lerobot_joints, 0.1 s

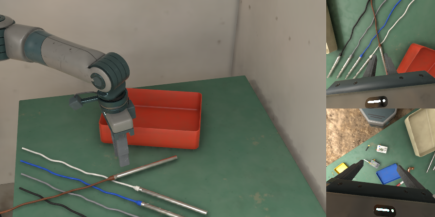R joints 92 -4 -76 67 -93 103 -109, 634 127 1029, 0 0 -100, 0 100 0, 128. L joints -45 78 47 107 79 -91 56, 390 664 881, 4 4 -100, -75 66 0, 29. Torso joints 678. Camera 871 -61 1727, -35 70 -63, 89 46 1
{"right_j1.pos": 92.0, "right_j2.pos": -4.2, "right_j3.pos": -76.4, "right_j4.pos": 67.4, "right_j5.pos": -93.4, "right_j6.pos": 103.1, "right_j7.pos": -108.6, "right_grip.pos": 100, "left_j1.pos": -45.3, "left_j2.pos": 77.7, "left_j3.pos": 46.6, "left_j4.pos": 106.9, "left_j5.pos": 78.9, "left_j6.pos": -90.7, "left_j7.pos": 56.4, "left_grip.pos": 22, "t1.pos": 677.9}

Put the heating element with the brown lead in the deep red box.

{"right_j1.pos": 92.0, "right_j2.pos": -4.2, "right_j3.pos": -76.5, "right_j4.pos": 67.4, "right_j5.pos": -93.4, "right_j6.pos": 103.1, "right_j7.pos": -108.6, "right_grip.pos": 100, "left_j1.pos": -45.3, "left_j2.pos": 77.9, "left_j3.pos": 45.0, "left_j4.pos": 105.3, "left_j5.pos": 77.7, "left_j6.pos": -88.8, "left_j7.pos": 59.7, "left_grip.pos": 22, "t1.pos": 677.9}
